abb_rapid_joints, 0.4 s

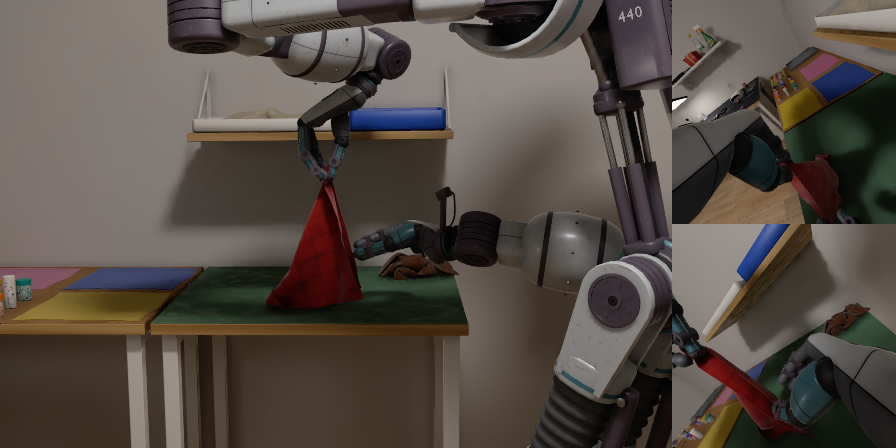R joints -8 9 -30 120 -61 -36 139, 504 7 880, 76 59 -27, 62 -79 0, 28, tips 22 34 153, 30 82 155, 6 83 154. L joints 99 30 -98 122 59 -113 135, 555 60 1036, -5 4 -100, -69 -72 1, 0, tips 21 -48 154, 31 -63 155, 6 -61 155. Torso joints 541. Base. Camera -784 1398 1202, 69 -71 -14, -72 -70 -1
T_ROB_R: MoveAbsJ [-8.4,8.8,-30.4,120.1,-61.1,-36.3,139.0], vmax, fine, tool0;
T_ROB_R: g_MoveTo 27.8;
T_ROB_R: Set_thumb [21.5,34.1,152.8];
T_ROB_R: Set_index [29.8,82.1,154.9];
T_ROB_R: Set_middle [5.8,82.6,154.2];
T_ROB_L: MoveAbsJ [98.8,30.2,-98.1,122.2,59.0,-112.8,134.6], vmax, fine, tool0;
T_ROB_L: g_MoveTo 0.0;
T_ROB_L: Set_thumb [21.0,-48.2,153.7];
T_ROB_L: Set_index [30.9,-62.7,155.0];
T_ROB_L: Set_middle [6.0,-60.7,154.5];
Set_torso [541.0];
Set_base [0.0,0.0,0.0];

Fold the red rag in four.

T_ROB_R: MoveAbsJ [-4.6,9.3,-33.1,117.2,-61.9,-38.6,141.4], vmax, fine, tool0;
T_ROB_R: g_MoveTo 27.9;
T_ROB_R: Set_thumb [21.6,33.8,152.8];
T_ROB_R: Set_index [29.8,82.0,155.1];
T_ROB_R: Set_middle [5.8,82.7,154.2];
T_ROB_L: MoveAbsJ [99.0,30.3,-97.9,122.4,59.1,-113.0,134.6], vmax, fine, tool0;
T_ROB_L: Set_thumb [23.1,-68.0,146.4];
T_ROB_L: Set_index [29.0,-48.1,149.2];
T_ROB_L: Set_middle [6.6,-54.0,151.0];
Set_torso [539.7];
Set_base [-0.1,0.1,0.0];
